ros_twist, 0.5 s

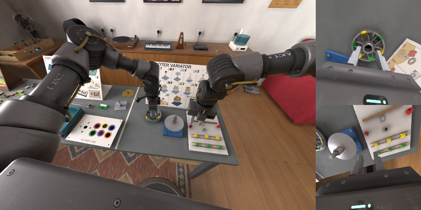R 445 -115 142, 1 0 -100, -4 -100 0, 30. L 538 127 55, 0 0 -100, 97 25 0, 44. Base. Camera 127 13 592, 65 13 -75, 19 -98 0

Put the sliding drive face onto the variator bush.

right_twist: {linear: {x: -0.060, y: -0.212, z: -0.122}, angular: {x: 0.00, y: 0.00, z: 0.13}}
right_gripper: {position: 0.030}
left_twist: {linear: {x: -0.001, y: -0.001, z: -0.035}, angular: {x: 0.00, y: 0.00, z: 0.00}}
left_gripper: {position: 0.044}
cmd_vel: {linear: {x: 0.000, y: 0.000}, angular: {z: 0.000}}
